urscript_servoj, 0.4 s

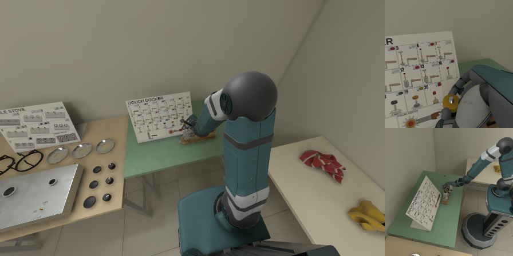R joints -9 17 138 -29 56, 552 115 175, 36 56 -74, 84 -54 0, 13, tips 16 28 106, 17 65 108, 6 45 63. Torso joints 691. Base. Head -10 50. Camera 16 159 778, 63 -11 -77, -17 -98 0
servoj([-0.1574, 0.3037, 2.4031, -0.4984, 0.9809])
rq_move(221)
set_thumb([0.016, 0.028, 0.106])
set_index([0.017, 0.065, 0.108])
set_middle([0.006, 0.045, 0.063])
set_torso([0.691])
set_base([0.000, 0.000, 0.0000])
set_head([-0.1742, 0.8738])

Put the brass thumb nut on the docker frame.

servoj([-0.1553, 0.3041, 2.4044, -0.4999, 0.9805])
rq_move(210)
set_thumb([0.016, 0.024, 0.106])
set_index([0.018, 0.069, 0.108])
set_base([0.000, 0.000, 0.0001])
